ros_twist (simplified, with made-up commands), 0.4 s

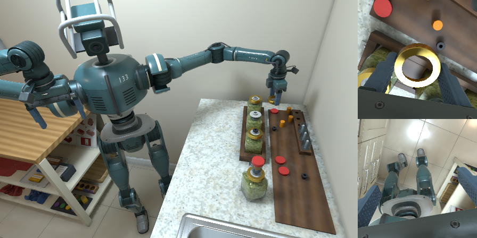R 320 -147 396, 0 0 -100, 0 -100 0, 110. L 223 733 158, 1 5 -100, 96 -29 -1, 58. Base. Camera 937 92 761, -77 16 -61, 29 95 -11

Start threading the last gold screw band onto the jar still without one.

right_twist: {linear: {x: 0.000, y: 0.000, z: 0.000}, angular: {x: 0.00, y: 0.00, z: 0.00}}
right_gripper: {position: 0.110}
left_twist: {linear: {x: 0.030, y: -0.134, z: 0.011}, angular: {x: 0.10, y: 0.01, z: 1.72}}
left_gripper: {position: 0.048}
cmd_vel: {linear: {x: 0.000, y: 0.000}, angular: {z: 0.000}}
